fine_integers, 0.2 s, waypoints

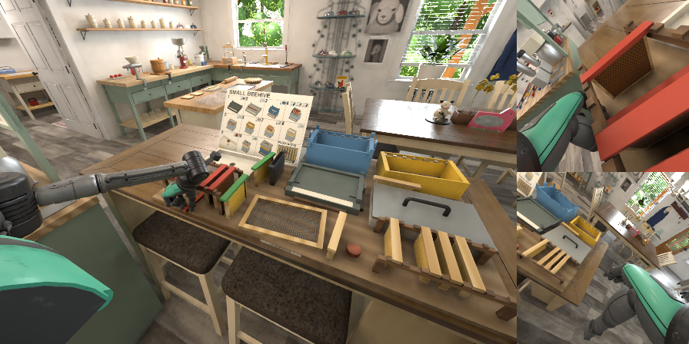R 369 -400 1266, -1 0 -100, 100 0 -1, 96, tips 15 -12 123, 21 106 124, 4 106 125, -13 107 122, -28 104 102. L 442 478 936, 1 -1 -100, -3 -100 1, 20, tips 15 -29 124, 23 -64 125, 6 -64 125, -10 -40 66, -21 -39 59. Base. Head 26 32. Camera 100 38 1410, 74 37 -56, 44 -90 -2
36889,-40007,126646,-22170,-22184,137,9600,1497,-1204,12307,2110,10564,12424,396,10632,12533,-1254,10668,12163,-2814,10436,10223,44198,47844,93627,31296,-460,81,1970,1508,-2901,12412,2330,-6358,12458,604,-6383,12464,-978,-4015,6562,-2147,-3930,5895,0,0,0,4517,5583

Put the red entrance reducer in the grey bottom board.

36928,-39917,126677,-22174,-22187,148,9600,1492,-1200,12307,2112,10562,12425,393,10631,12533,-1256,10666,12164,-2816,10434,10224,44131,48028,93448,31323,-431,34,0,1571,-3924,12287,2322,-5963,12496,627,-5932,12417,-977,-4014,6260,-2039,-3929,5608,6,9,3,4515,5584
